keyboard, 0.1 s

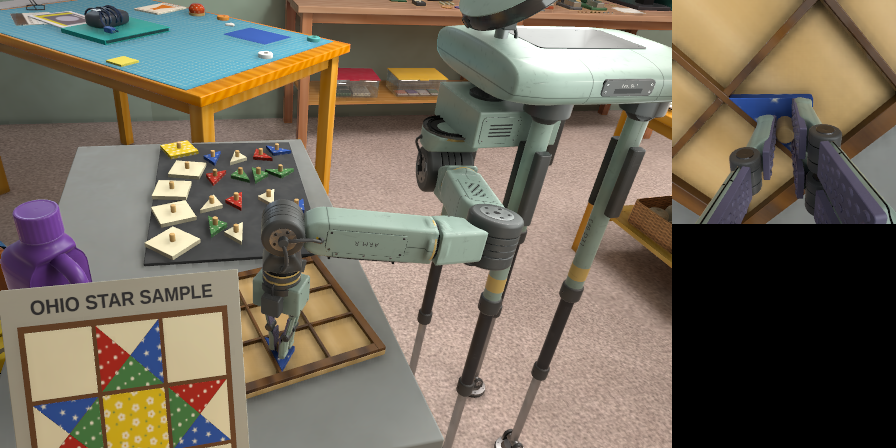R -50 704 709, 0 100 0, 94 0 -33, 11. Base. Camera 750, 4 53 85, 100 -7 0

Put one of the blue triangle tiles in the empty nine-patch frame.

> z13
